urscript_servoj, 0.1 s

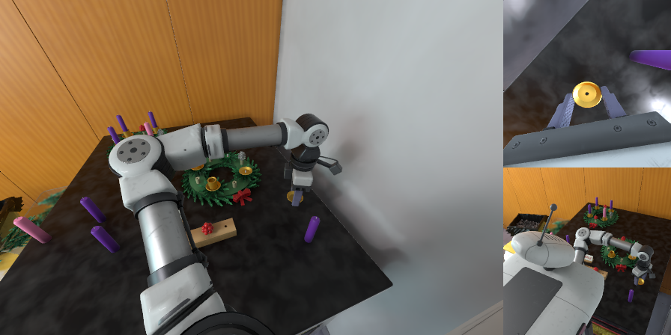R joints -20 109 80 114 69 91 21, 566 -277 63, 0 0 -100, -90 44 0, 50. Torso joints 666. Base. Head -18 38. Camera 252 -27 470, 75 -25 -62, -31 -95 0
servoj([-0.3541, 1.9036, 1.4017, 1.9941, 1.1989, 1.5826, 0.3600])
rq_move(138)
set_torso([0.666])
set_base([0.000, 0.000, 0.0000])
set_head([-0.3181, 0.6654])

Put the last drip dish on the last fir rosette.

servoj([-0.4597, 1.9197, 1.3580, 1.9597, 1.1676, 1.6254, 0.3880])
rq_move(146)
